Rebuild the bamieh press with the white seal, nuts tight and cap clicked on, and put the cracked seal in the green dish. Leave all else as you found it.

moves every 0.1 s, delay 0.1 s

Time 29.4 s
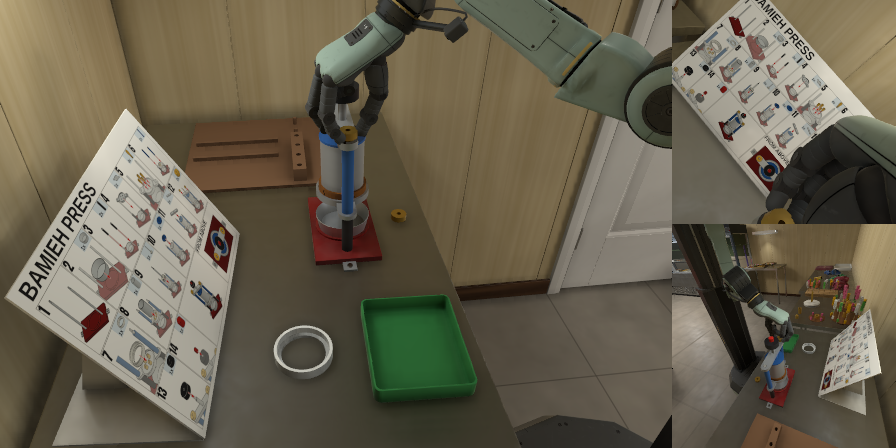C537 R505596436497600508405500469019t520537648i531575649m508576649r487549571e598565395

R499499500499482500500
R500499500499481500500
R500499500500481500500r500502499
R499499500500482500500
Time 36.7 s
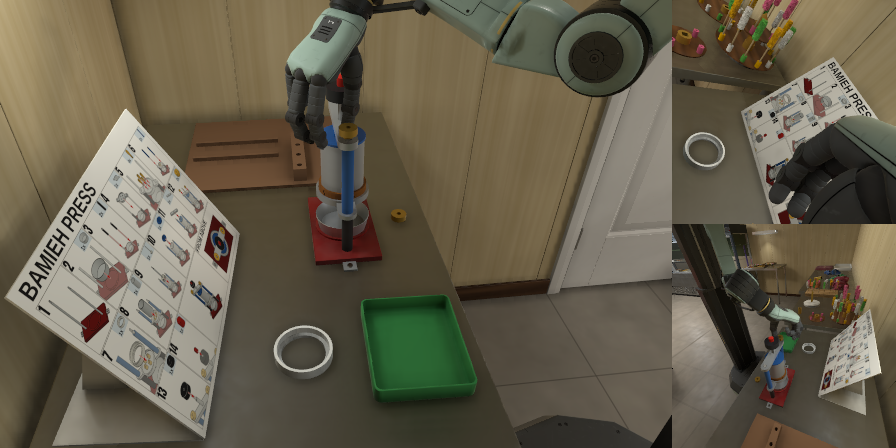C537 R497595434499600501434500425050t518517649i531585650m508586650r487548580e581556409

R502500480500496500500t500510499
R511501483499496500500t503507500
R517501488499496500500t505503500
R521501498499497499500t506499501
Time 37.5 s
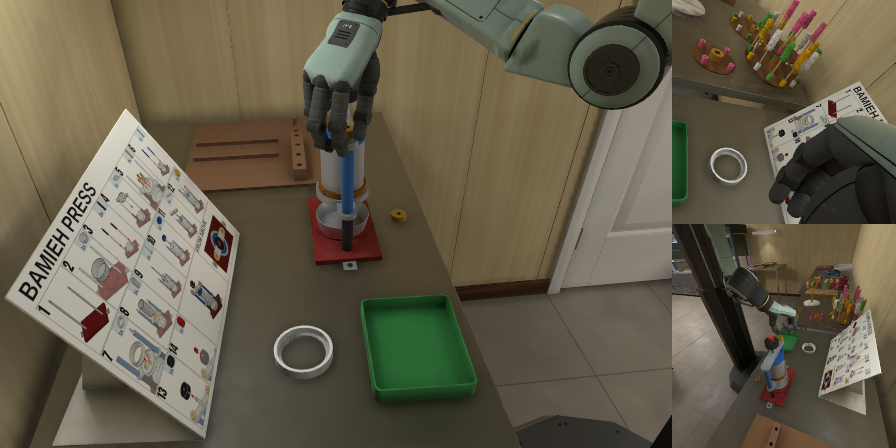C537 R505595429499600500443500418036t525530648i531585650m508586650r487548580e584558405

R500501518500499499500t495494500
R500500513t496498500
R500499508t498502500
R500499504t499503500
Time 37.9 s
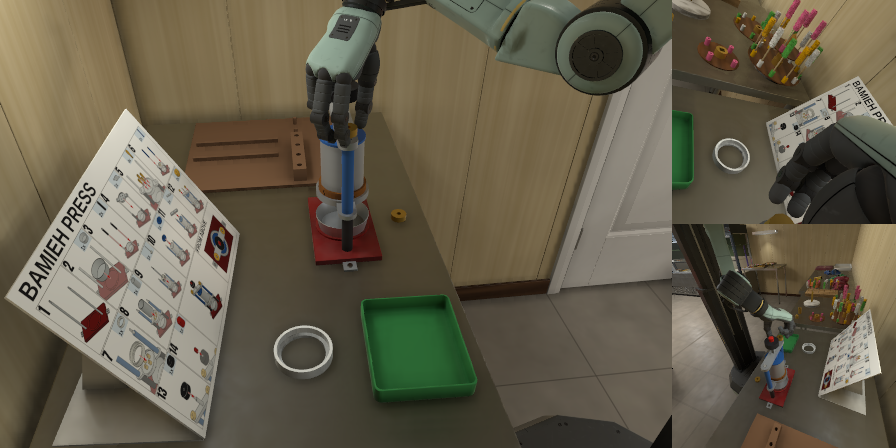C537 R505595436500600500445500417044t519523649i531585650m508586650r487548580e582556411

hold
hold
Rt500501500
R500500500t500503500i499498500m500499500
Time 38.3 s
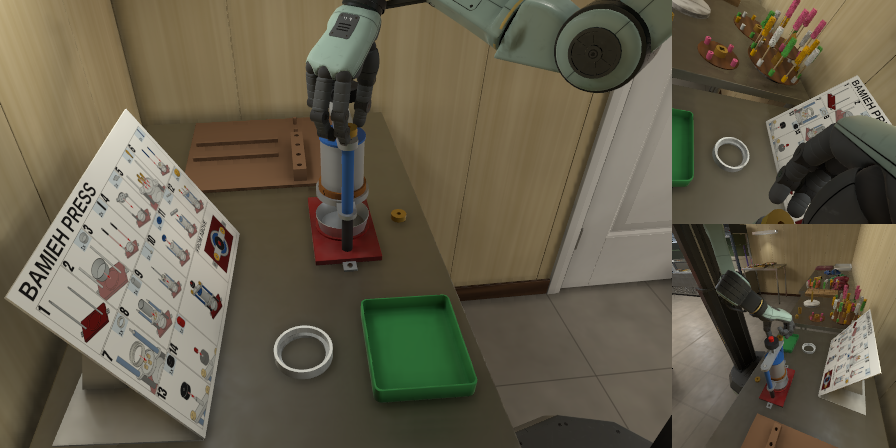C537 R505595437500600500445500417041t519525649i531585650m508586650r487548580e582556411

R500499500t500506500i499495500m500495500
Rt500509499i500492500m500492500
Rt500506499m500490500
Rt500505500i500495500m500495500
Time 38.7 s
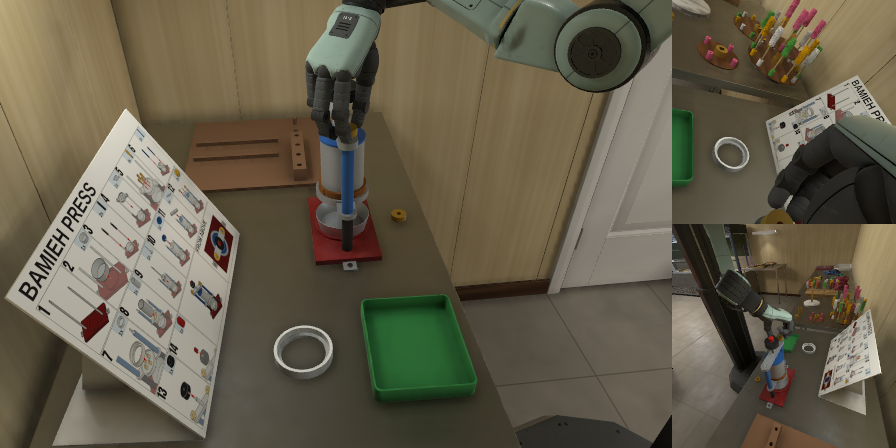C537 R505595437500600500445500417026t519533648i531578650m508578650r487548580e581556411

Rt500503500i500496500m500496500
Rm501500500
Rt501505499i499497499m500497499r500500499
Rt501512497i499494498m500494498r500500497
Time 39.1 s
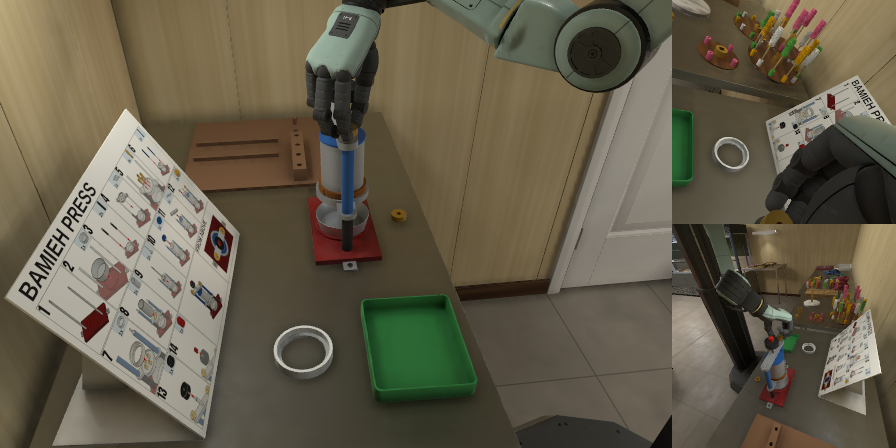C537 R505595437500600500445500417023t519534649i531576650m508576650r487548580e581556411

R499496500t502518494i498492497m499491496r500500496
R500491500
R503487500t501515496i499491498m500492497r500500496
R508487499t501511497i499492498m500494498
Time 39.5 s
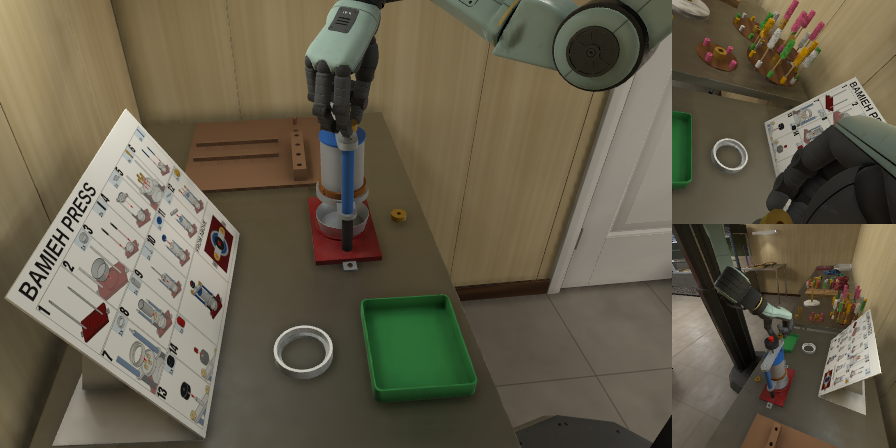C537 R505591437500600500445500417020t520536648i530576650m508574649r487548575e581555411

R516497496r500500497
R525510494t501514497i499492498m500493498r500501497
R531522493t501516495i499491497m500492497r500501497
R534530492t501518495i499490497m500491497r500501497
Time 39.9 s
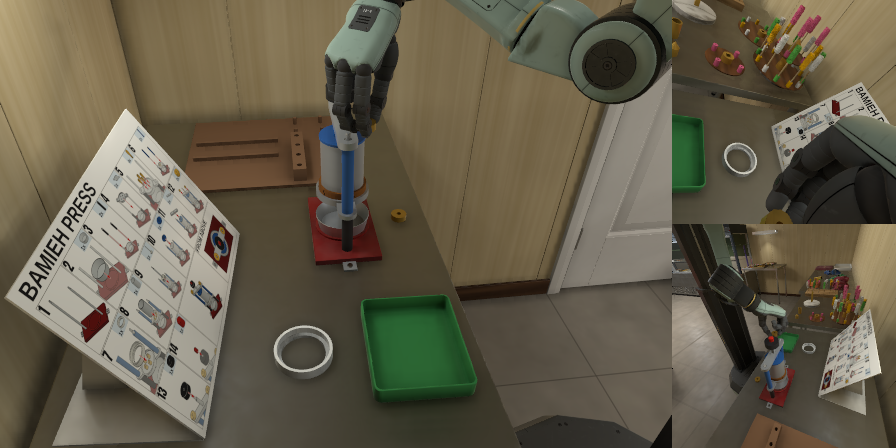C537 R513593435500600500445500417021t520535648i531576650m508574650r487549572e586558409

R532537493r500501497
R529541494
R526544494t501512497i499493498m499494498r500501498
R524545495t501514496m499493497r500502499
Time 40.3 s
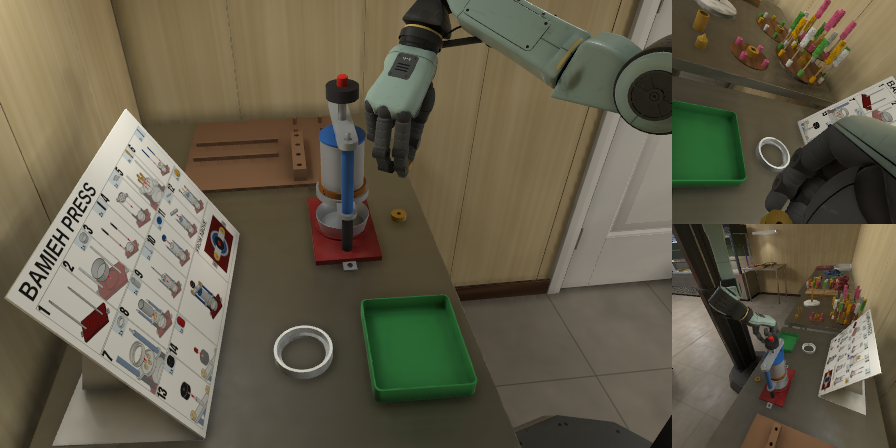C537 R529613431500600500445500417020t519536648i531575650m508574650r487550568e601565399

R522545495t501516496i498492498m499492497
R519546494t502518495i498491497m500491496
R511545495
R500541495
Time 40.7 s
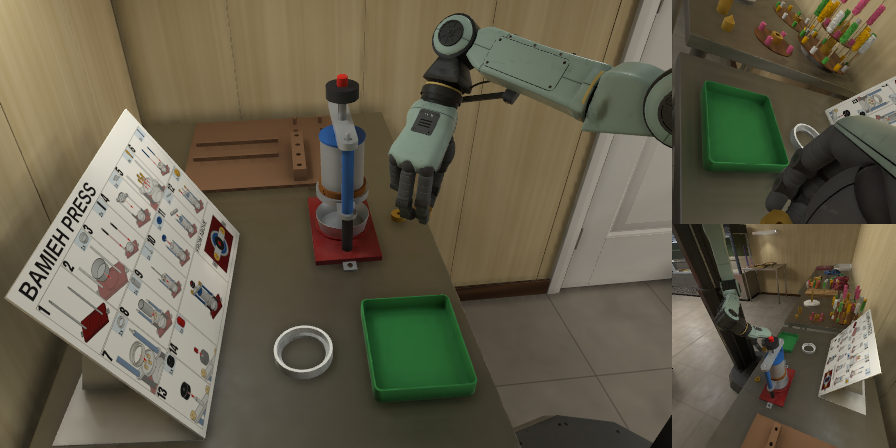C537 R537634429500600500445500417020t520536648i531575650m508574650r487552568e606567394

R485531494
R472521495
R466517496
R468517496
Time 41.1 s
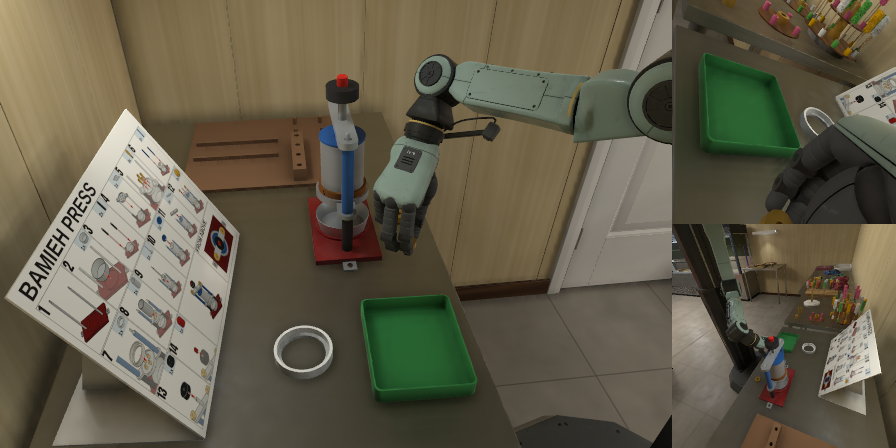C537 R528645427501600500445500417020t520536648i531575650m508574650r487552568e601566397

R480517498
R493517500
R500514500
R501509500
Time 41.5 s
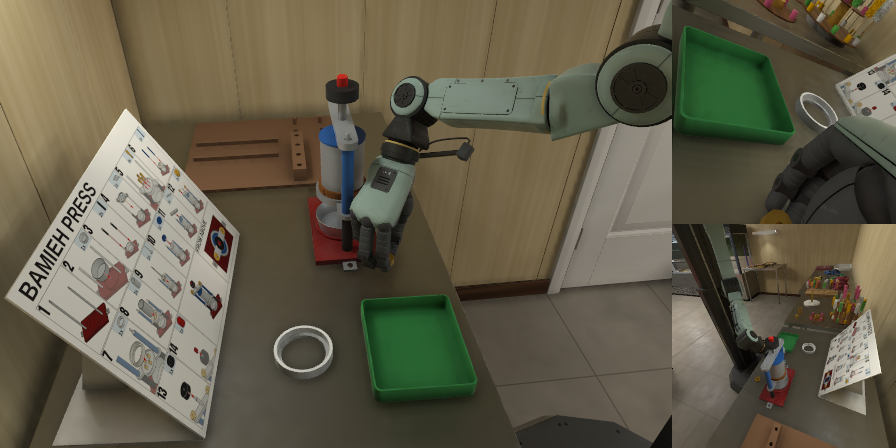C537 R521653426501600500445500417020t520536648i531575650m508574650r487552568e593562403

R500505500
Rt500512497i499493498m499494498
Rt500513496
hold
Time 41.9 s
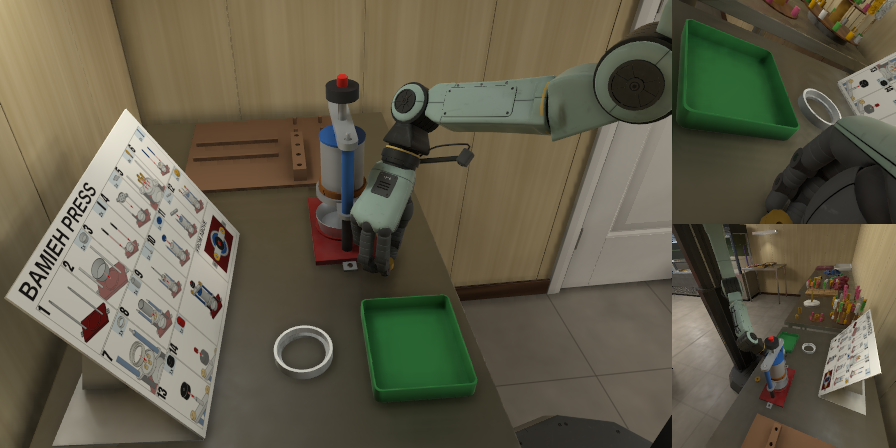C537 R521655426500600500445500417020t520535648i531575650m508574649r487552568e592562403

Rt500510498i499495499m500496499
Rt500503500i500498500m500499500
R500500500t501500500i500501500m501500500
Rt501500500m500501500
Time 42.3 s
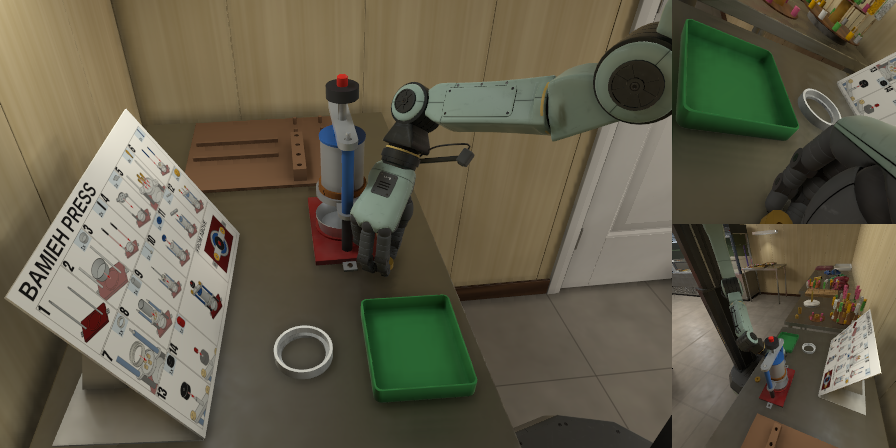C537 R521654426500600500445500417022t519534649i531576650m508574650r487552568e592562403

R500501500t501500500i500501500
Rt500499500i500501500m500501500
R500500500t500497500i500503500m500503500
R500495500t500493500i500508500m500509500r500499503
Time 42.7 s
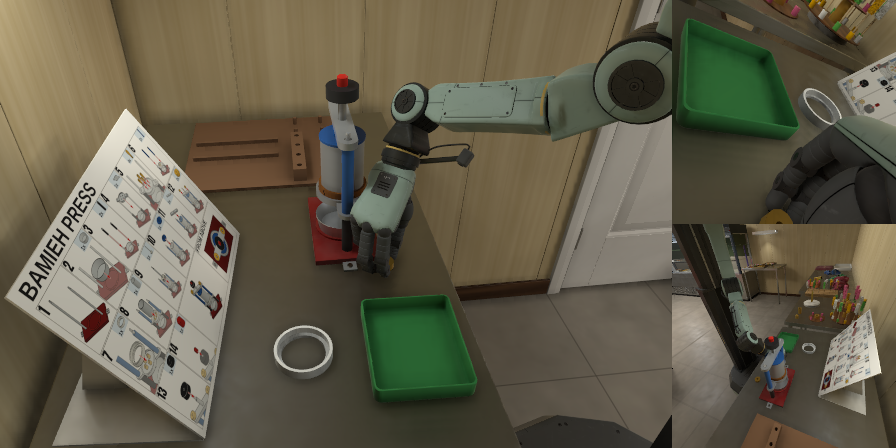C537 R521655426500600500445500417025t520533649i531577650m508576650r487552568e592562403

R500489500t500490500i500510500m500512500r500499506
R502481500t500489500i500511500m500513500r500499506
R507476500500501500500t500489500i500511500m500512500r500499507
R520477502500504500500t500489500i499511500m500511500r500499505
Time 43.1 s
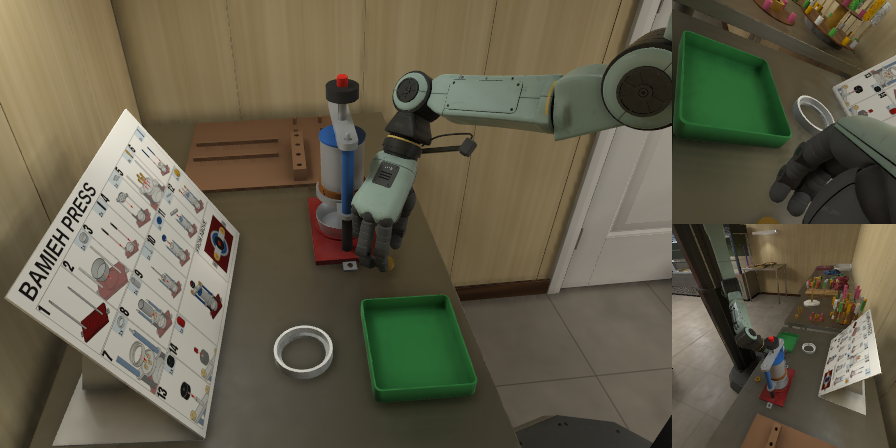C537 R522648426500600500444500417048t520522649i531589650m508589650r487551573e594563401

R533481503500506500500t500489500i499511500m500511500r500498505
R534481504500507500500t500489500i500511500m500511500
R528477506499507500500t500489500i500511500m500511500r500499502
R516467508499509499500t500491500i500509500m500509500
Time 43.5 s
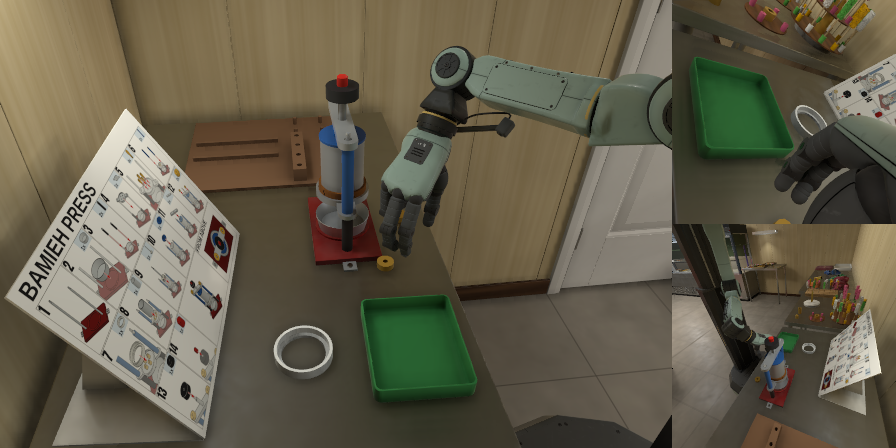C537 R536637428499600500436499423078t520507649i531604650m508604650r487548579e608568392

R504458511500512499500m500506500
R494454511500513499500
R488452510500514499500
R485452511500515500500
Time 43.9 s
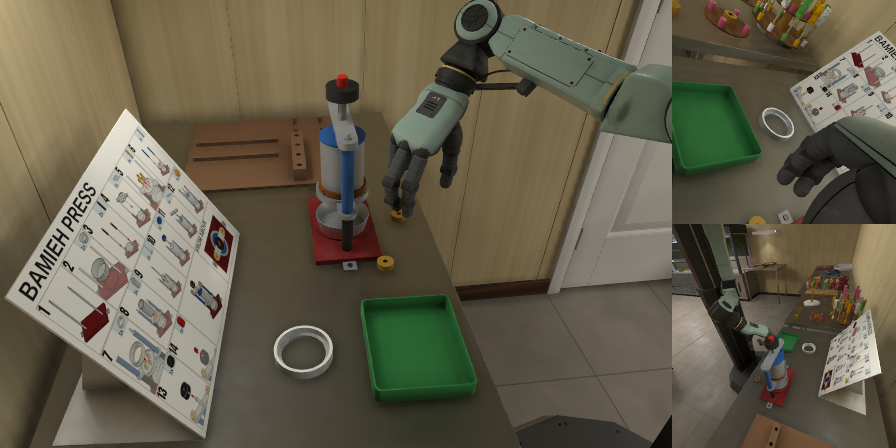C537 R535620432500600500424500435089t520502649i531610650m508610650r487548579e610568390

R484452511499516500500
R483452510499516500500
R483452510500515500500
R483454512500515500500
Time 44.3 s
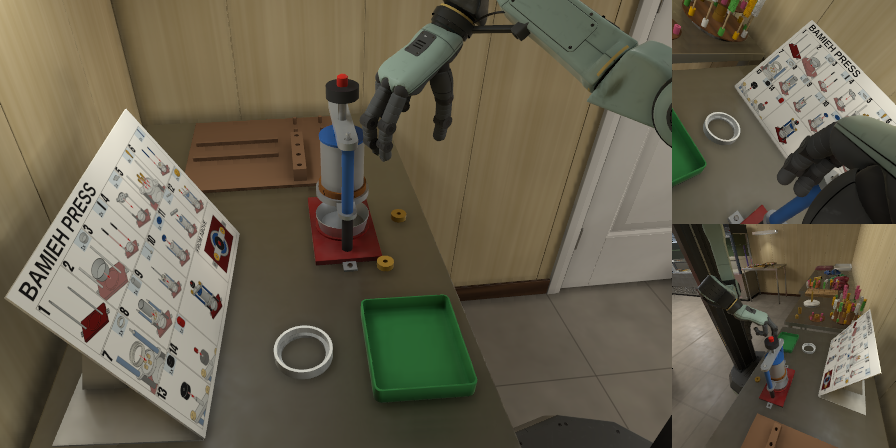C537 R528599437500600500411500455090t520502649i531610650m508610650r487548580e608567393

R480455514500515500500
R476458516500513500500
R472462518500512500500
R468471522500511500500
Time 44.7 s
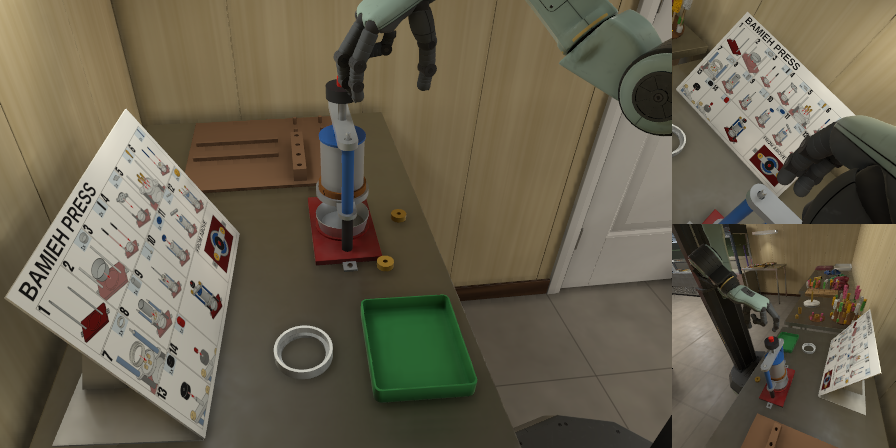C537 R519579444500600500403500476090t520502649i531610650m508610650r487548580e600565400

R466480523500509500500
R470490520500506501500
R476499516500504501500
R487508508
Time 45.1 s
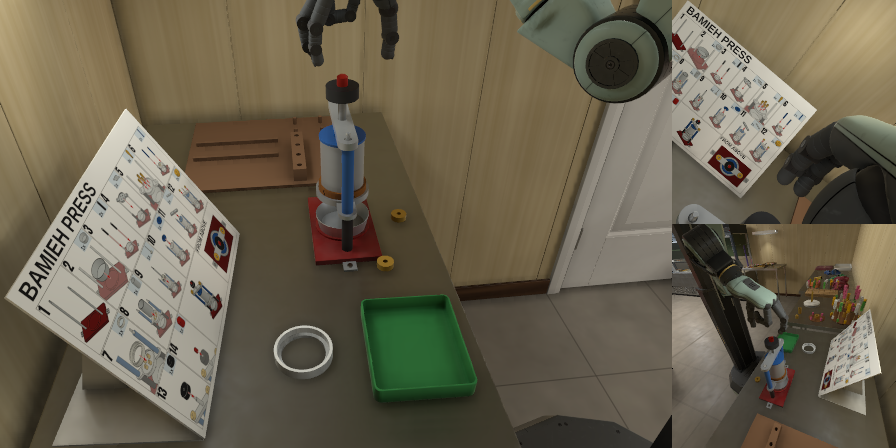C537 R505572453500600499401500488090t520502649i531610650m508610650r487548580e588559410

R496513502
R500510500
hold
R501501500
